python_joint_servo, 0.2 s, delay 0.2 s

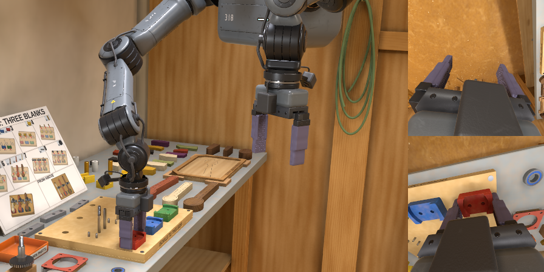R joints 53 7 -98 64 -61 -27 18, 403 -15 899, 0 0 -100, 82 58 0, 61. L joints -35 111 16 133 -63 -1 142, 317 378 1194, 0 0 -100, 0 -100 0, 94. Torso joints 757. Base. Camera 1069 1159 1456, -58 -78 -22, -81 59 4
right.servo_j([0.929, 0.119, -1.717, 1.125, -1.071, -0.476, 0.317])
right.gripper.move(0.061)
left.servo_j([-0.610, 1.937, 0.279, 2.318, -1.106, -0.016, 2.476])
left.gripper.move(0.094)
torso.move(0.757)
base.move(0.000, 0.000, 0.000)

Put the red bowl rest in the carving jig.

right.gripper.move(0.076)
